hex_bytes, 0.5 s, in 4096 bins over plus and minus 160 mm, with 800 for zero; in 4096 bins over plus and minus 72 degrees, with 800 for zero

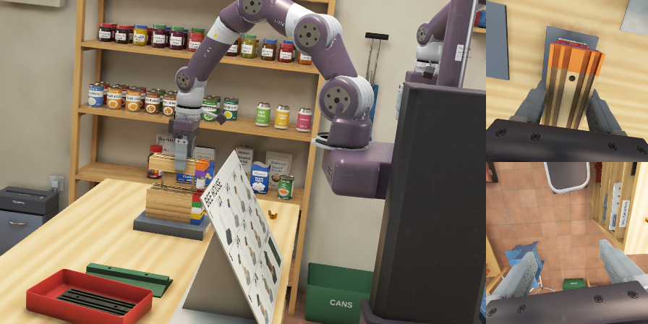R 505 254 1748, 0 100 0, -100 0 1, 94. L -115 427 1676, -1 100 0, -16 0 -99, 57. Base. Camera 611, 2 24 97, 99 -10 0

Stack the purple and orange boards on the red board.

80080080080080080000080280389A80080080083D800800800
